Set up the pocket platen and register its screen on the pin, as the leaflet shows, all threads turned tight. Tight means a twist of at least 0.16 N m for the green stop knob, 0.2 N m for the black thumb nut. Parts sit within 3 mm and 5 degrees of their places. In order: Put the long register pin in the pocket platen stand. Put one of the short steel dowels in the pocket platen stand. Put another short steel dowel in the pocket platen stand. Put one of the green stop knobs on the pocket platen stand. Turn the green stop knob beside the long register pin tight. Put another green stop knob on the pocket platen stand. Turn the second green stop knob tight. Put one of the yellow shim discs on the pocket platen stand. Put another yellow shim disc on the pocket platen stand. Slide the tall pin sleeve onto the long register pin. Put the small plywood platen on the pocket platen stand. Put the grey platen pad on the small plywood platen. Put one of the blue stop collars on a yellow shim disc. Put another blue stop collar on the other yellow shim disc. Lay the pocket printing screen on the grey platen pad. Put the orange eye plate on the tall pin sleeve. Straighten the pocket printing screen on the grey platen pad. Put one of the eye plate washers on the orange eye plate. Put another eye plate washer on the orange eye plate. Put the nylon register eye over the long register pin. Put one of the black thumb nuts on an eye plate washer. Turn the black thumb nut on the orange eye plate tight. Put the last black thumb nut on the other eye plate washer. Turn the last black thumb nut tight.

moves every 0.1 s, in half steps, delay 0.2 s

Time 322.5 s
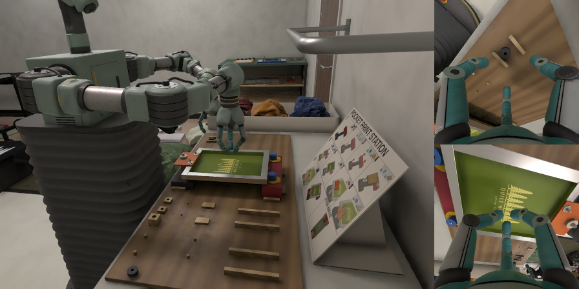C523 R513596465499600500413499550012t500486646i512508646m488507647e469538411 L489612562500600500537500593070t500549647i535480647m466480647e449537618

R587528470t500504500i496497500m505498500 Lt500488500i495503500m505503500
R556520479t500504500i496498500m505498500 L494500502t500488500i495503500m505503500
R527510488t500504500i496498500m505497500 Lt500488500
R512504493t500505500i496498500 Lt500498499i493504498m506504498
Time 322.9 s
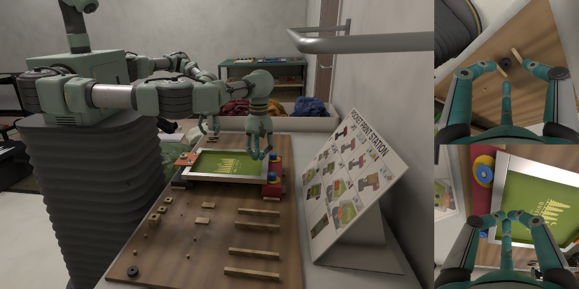C523 R532601459499600500413499550002t500491646i508504647m493504647e471539424 L487615564500600500531500595044t500535647i524486647m476486647e447537619

Rt500504498i494497497m506496496 Lt500497500i499500500m501500500
Rt500505497i493496496m507496495 Lt500497500
R496498499t500505497i493496496m507495496
hold
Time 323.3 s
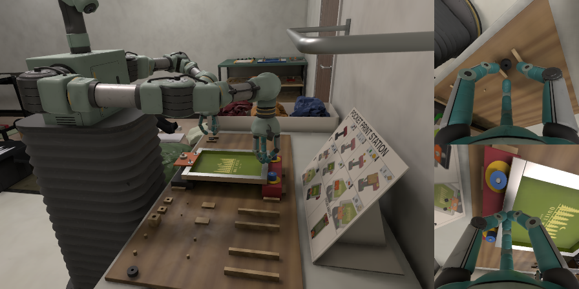C523 R535603458500600500413500550000t500492647i507504648m494504648e472539426 L487615564500600500531499595033t500527646i520488646m480488646e447537619

hold
Rm507496496
hold
hold
hold
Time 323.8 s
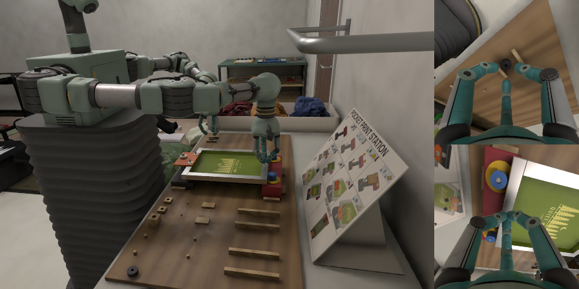C523 R535603458500600500413500550000t500492647i507503648m494503648e472539426 L487615564500600500531500595033t500524646i521487647m479487647e447537619

hold
hold
R495496498
Ri494496497
hold
Rt500504498m506497497
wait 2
Rm506497496 L497502499
L497510499
L495522498498500501500
L495532498
L495538498
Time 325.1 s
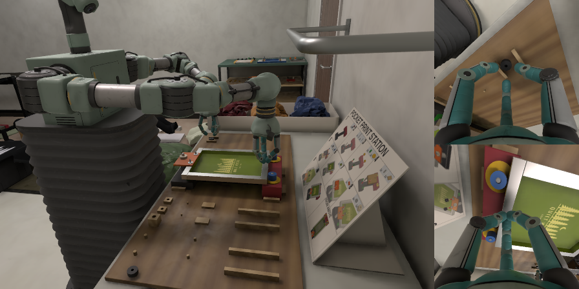C523 R535602458500600500413500550000t500492647i507503648m494504647e472539426 L487616564500600500531500595033t500524646i521487647m479487647e447538619

Rm506497497 L497536499t500496500i496503500m504503500
L497526499t500495500i495503500m505503500
L497518499t500495500i495503499m504503500
Lt500495500i495503499m503503500
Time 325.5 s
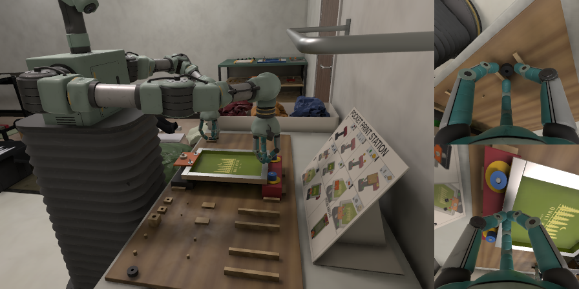C523 R535602458500600500413500550000t500492647i507503648m494504647e472539426 L487621564501600499531501595026t500521647i519489647m482489646e448539619

R496498501i495497497 L493516505t500495500i495503500m502502501
Lt500501500i500499500
hold
hold
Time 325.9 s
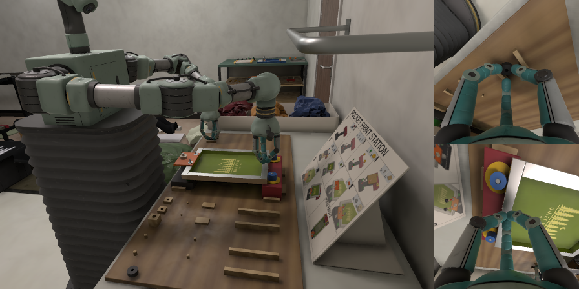C523 R535602458500600500413500550000t500492647i507503648m494504647e472539426 L487621563501600498531501595021t500518647i516491647m484490645e448539619

hold
Lt500499500i499500500m498500501
Lt500494498i493503497m504504499
hold
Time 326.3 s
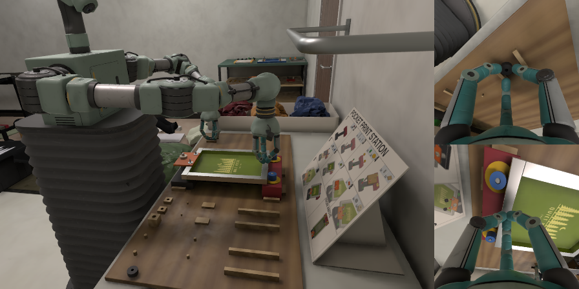C523 R535603458500600500413500550000t500492647i507503647m494504647e472539426 L487621563502600498531501595022t500519647i517491646m484490645e447539619

hold
L494500502t500497499i496503499m502502500
L501486496t500499500i500502501m499498500
L502480495503496503500t500502500i503501501m497497500
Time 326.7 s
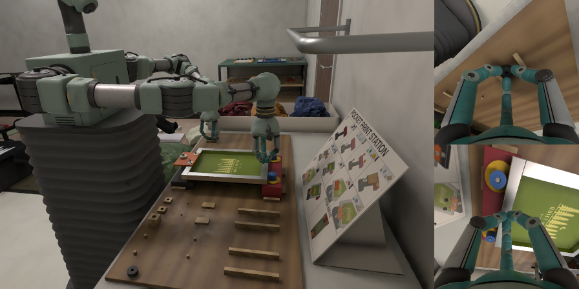C523 R535602458500600500413500550000t500492647i507503647m494504647e472539426 L487622564501600499531501595016t500517646i513490645m487492644e448540619

L501480496504490505500t500503500i504500500m496497500
L499482496504474511500t500504500i505498500m495497500
L497486499506456517500t500510500i509495500m491495501
L497490499510442522500i508496501m493497502
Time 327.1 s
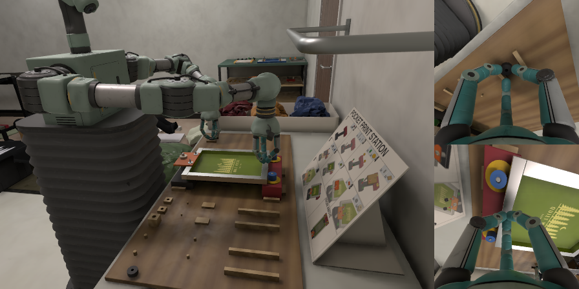C523 R535603458500600500413500550000t500492647i507503647m494504647e472539426 L487620564498600501526500596023t500520646i517490646m483489644e449539618

L498494501513434525500t500506501i506497501m495498502e540498475
L498496501516432526500
L498498501517434524500
L497504499515448518500m499500500
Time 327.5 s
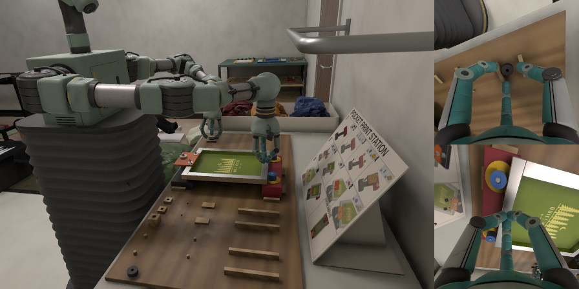C523 R535603458500600500413500550000t500492647i507503647m494504647e472539426 L487619564485599503494496600040t500529647i524486647m476486646e454539615

L496510499511464513500
L496514499
Rt500504498 L497512499
L494508500
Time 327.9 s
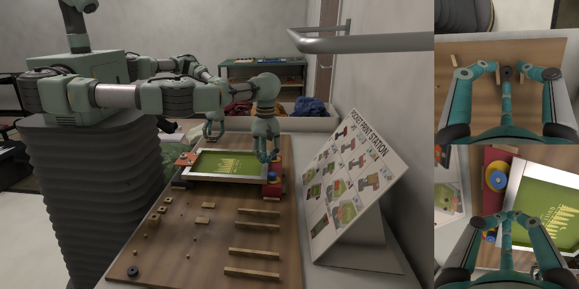C523 R535603458500600500413500550000t500492647i507503647m494504647e472539426 L486620564475597505472488595041t500529647i525486647m475486646e458540612

L492502501
Rm505497497 L485500501
L482498502
L480498503
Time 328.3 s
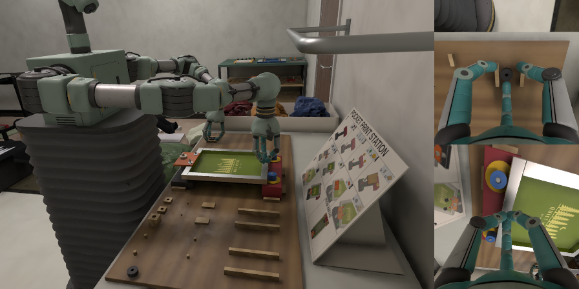C523 R535602458500600500413500550000t500492647i507503647m494504647e472539426 L486621564475597505471487595041t500528647i525486647m475486646e458541612

L478498504t500501500
L480498503
L479498501
L479498501
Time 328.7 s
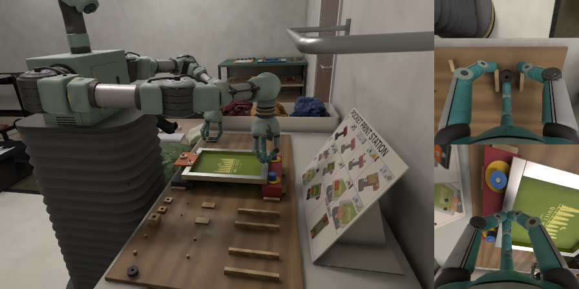C523 R535603458500600500413500550000t500492647i507503647m494504647e472539426 L483622565475597505471487595041t500529647i525486647m475486646e456541613

L480496503
L480496503
L484496502
hold
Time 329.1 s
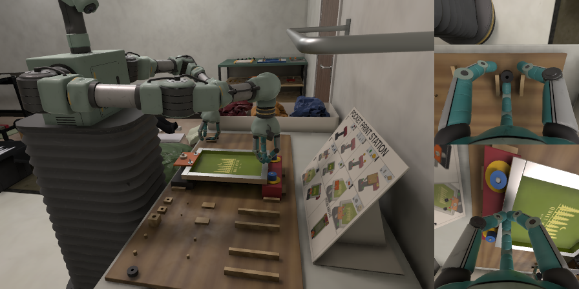C523 R535603458500600500413500550000t500492647i507503647m494504647e472539426 L480622565475597505471487595041t500529647i525486647m475486646e454541615

L497498499
L503498497
L506498498
Rt500503498
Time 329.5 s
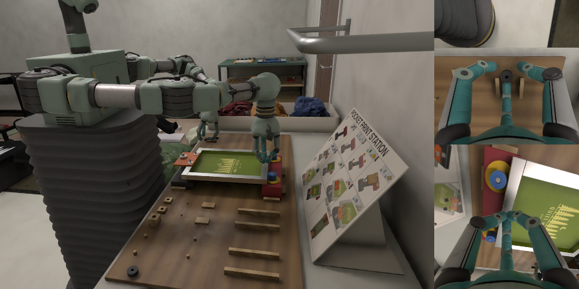C523 R535603458500600500413500550000t500492647i507503647m494504647e472539426 L479622566475597505471487595041t500529647i525486647m475486646e453541615

hold
L499496498
Rt500504498
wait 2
L497498499499500496500
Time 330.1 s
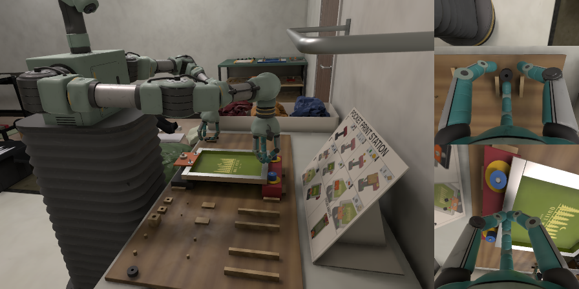C523 R535603458500600500413500550000t500492647i507503647m494503647e472539426 L480622565475597505471487595041t500529647i525486647m475486646e454541615

L497498499499500492500
L497500499497500486500
L497500499498500482500
L497502499496500478500
Ri496497497 L499500498496500478500
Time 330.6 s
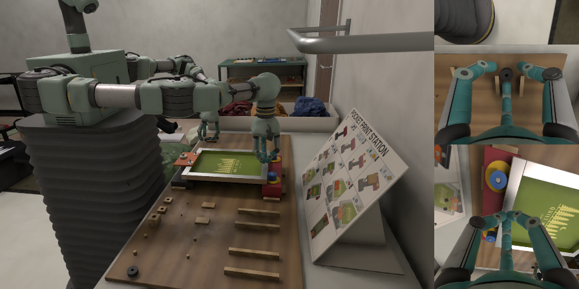C523 R535603458500600500413500550000t500492647i507503647m494503647e472539426 L480622565480598504470490595041t500529647i525486647m475486646e452541616

L499500498494500477500
L499500496494500479500
L497500497495500481500
L497500497496500482500
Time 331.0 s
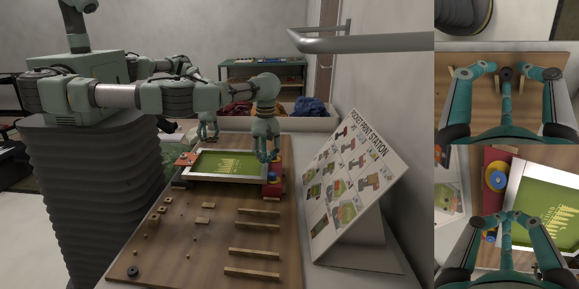C523 R535603458500600500413500550000t500492647i507503647m494503647e472539426 L481623565492600502470496595041t500529647i525486647m475486646e447540619

Ri495497497
hold
hold
Lt500495500i496502500m503502500
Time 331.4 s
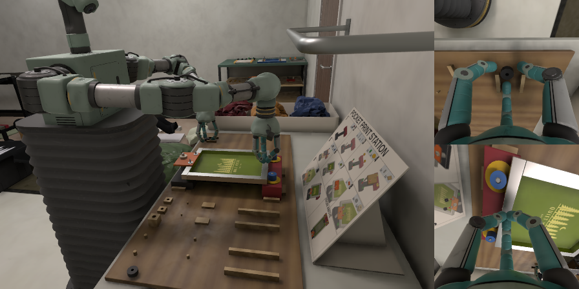C523 R535602458500600500413500550000t500492647i507503647m494503647e472539426 L481623565499600500469500595041t500529647i525486647m475486646e444540620

Lt500494500m504502500
Lt500494500i495502500
Lt500494500i496502500m504502500
Lt500494500i496503500m504502500
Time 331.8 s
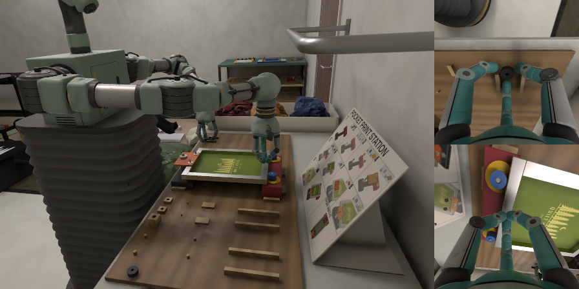C523 R535603458500600500413500550000t500492647i507503647m494503647e472539426 L481623565500600500469500595032t500524647i521488647m478488646e444540620

Lt500494500i496503500m504502500
Lt500494500i496503500m504502500
Lt500494500i495502500m504502500
Lt500498499i498501499m501501499
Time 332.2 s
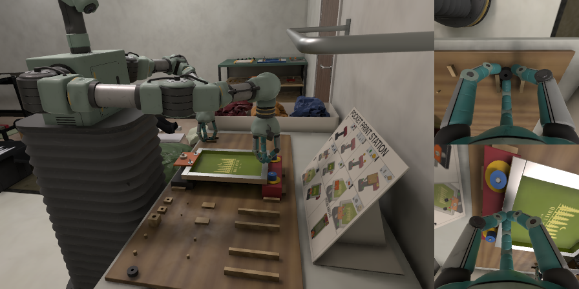C523 R535603458500600500413500550000t500492647i507503647m494503647e472539426 L481623565500600500469500595021t500517647i517491647m482490647e444540620

Lt500494497i492504496m507504497
Lt500489494i486508492m513508493
Lt500487493i484510490m517510491
hold
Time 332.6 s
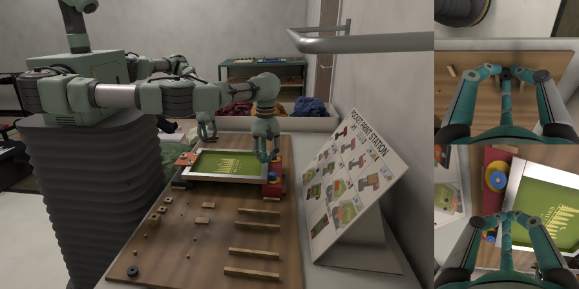C523 R535603458500600500413500550000t500492647i507503647m494503647e472539426 L481623565500600500469500595018t500515647i515491646m483490646e444540620

Li485509492
Li485508492
hold
hold
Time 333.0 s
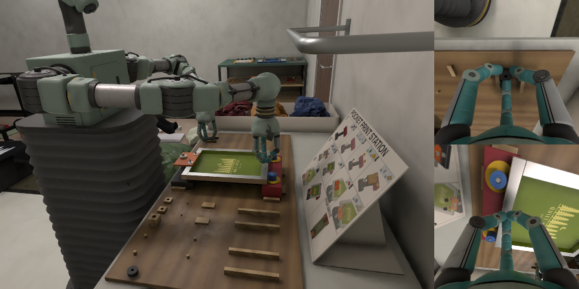C523 R535603458500600500413500550000t500492647i507503647m494503647e472539426 L481623565500600500469500595017t500514646i515492646m483490646e444540620

hold
L497492499
L497486499
L497470492
L497456480500504500500
L496440455500510500500
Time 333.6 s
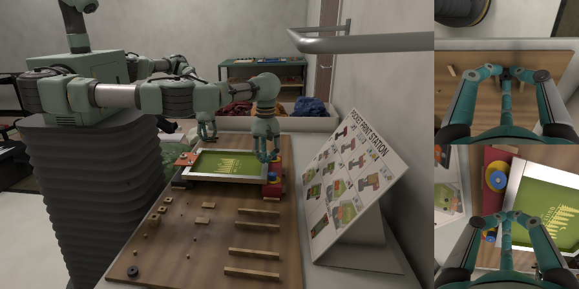C523 R535603458500600500413500550000t500492647i507503647m494503647e472539426 L481622565500600500469500595017t500514646i515492646m483490646e444540620

L492430426500518500500
L489428395500524500500
L489430370500530500500e608488429
L487436354500534500500e625492405
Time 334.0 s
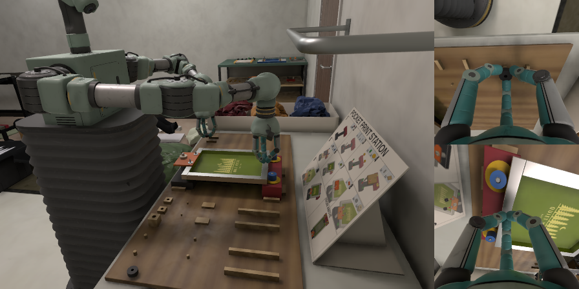C523 R535602458500600500413500550000t500492647i507503647m494503647e472539426 L480614558500600500475500597017t500514646i515492646m483490646e450539617

L486442345502536499500e635488385
L482448340500536500500e631490369
L482454339500538500500
L483460336500538500500
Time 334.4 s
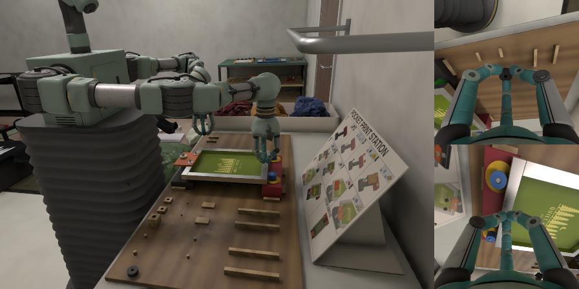C523 R535603458500600500413500550000t500492647i507503647m494503647e472539426 L479604536500600500492500600017t500514646i515492646m483490646e470537602

L483466336500538500500
L483472338500536500500i485507492m517510490
L482478345500534500500
L485482365497528499500
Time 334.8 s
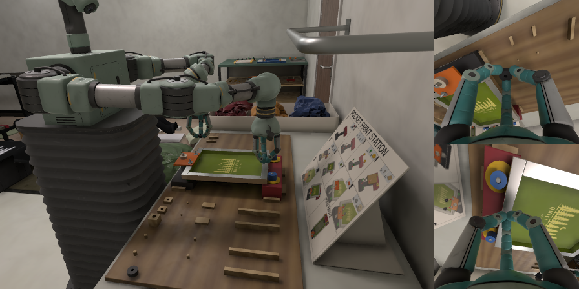C523 R535603458500600500413500550000t500492647i507503647m494503647e472539426 L477599511500600500512500599017t500514646i515492646m483490646e486536576

L487488390498524501500
L491492422498516501500
L492496450500512500500
L494496472
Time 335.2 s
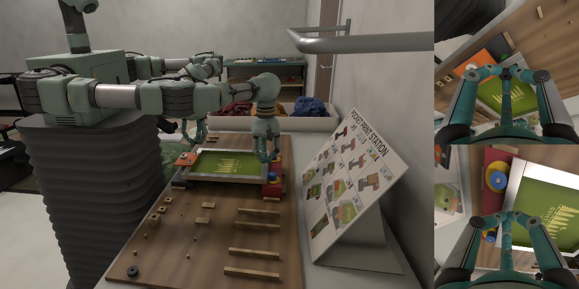C523 R535603458500600500413500550000t500492647i507503647m494503647e472539426 L475596490500600500527500596017t500514646i514491646m483490646e493535556

hold
hold
hold
hold
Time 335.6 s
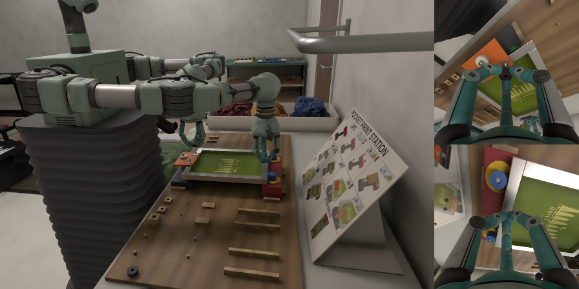C523 R535603458500600500413500550000t500492647i507503647m494503647e472539426 L475596486500600500531500595017t500514646i514491646m483490646e493535552

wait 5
R496506499 L498506501
R496514499 L496514499e500506500
R496518499 L496524499
R497518499 L496528499
R497514499 L497526499t499489494
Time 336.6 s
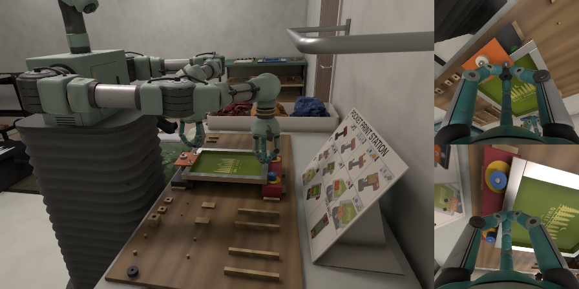C523 R535604458500600500413500550000t500492647i507503647m494503647e471540426 L475597486500600500531500595017t500514646i514491646m483490646e493536552

R496510499 L497520499
R496506499 L498512501
hold
hold
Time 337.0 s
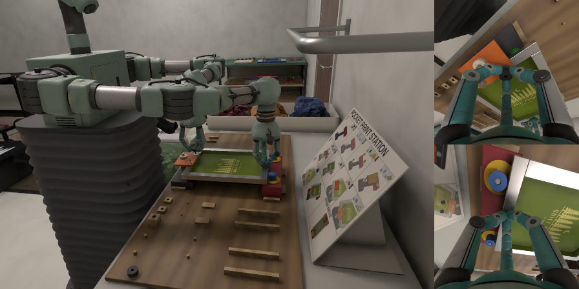C523 R535606458501600500413500550000t500492647i507503647m494503647e471541427 L474601486500600500531500595017t500514646i514491646m483490646e493538552

Rt500509495i488494493m511494493
Rt500515491i481490487m518490487
Rt500516491i480489486m520489486 L499498498
Ri480489486
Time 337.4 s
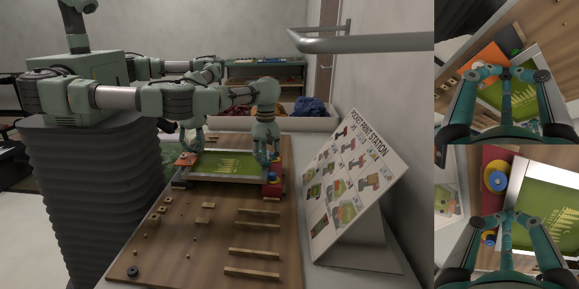C523 R535606458501600500413500550000t500493646i506503646m495503646e471541427 L474602486500600500531500595017t500514646i514491646m483490646e493538553

hold
Rt500516491m520488486
Ri479489486
Lt499488495i484507492m519510489
L497500499t499487494i483508491m520511488
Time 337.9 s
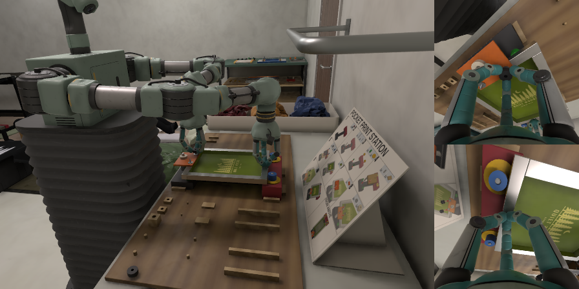C523 R535606458501600500413500550000t500493646i506503646m495503646e471541427 L474602486500600500531500595017t500514646i514491646m483490646e493538552

Rt500516491 L497502499t499487494
Rm521488486 L498504501t499487494
L500504500500508500500
L500502500500546500500
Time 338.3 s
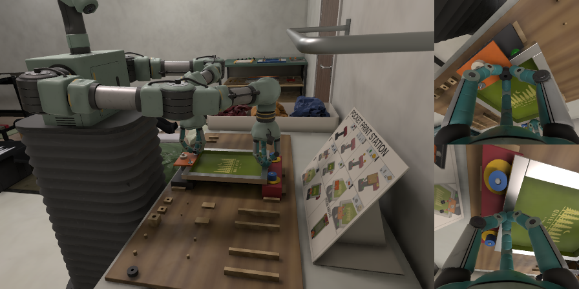C523 R535606458501600500413500550000t500493646i506503646m495503646e471541427 L474603486500600500531500595017t500514646i515491646m484490646e493539552

L502502499500592500500
L503502497500630500500
Rt500510495i487493492m513492492 L503502497500650500500
Rt500504498i495497497m505497497 L503502497500658500500
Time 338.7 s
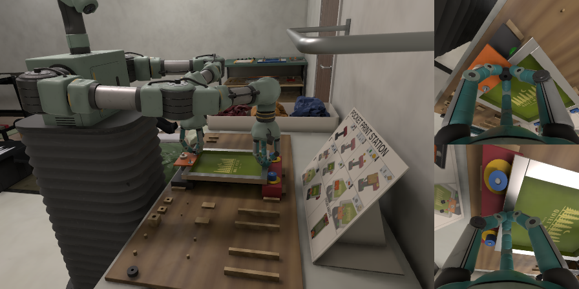C523 R535606458501600500413501550000t500493646i506503647m495503647e471541427 L475603486500600500562500578017t500514646i515491646m484490646e493536552

Rt500504498m504497497 L503500497500662500500
Rt500509495i488494493m511493493 L502500495500662500500e500448483
Rt500515491i481490487m518489487e499512509 L502502495498662501500
Rt500517491i479489486m520488486 L500502494498662501500
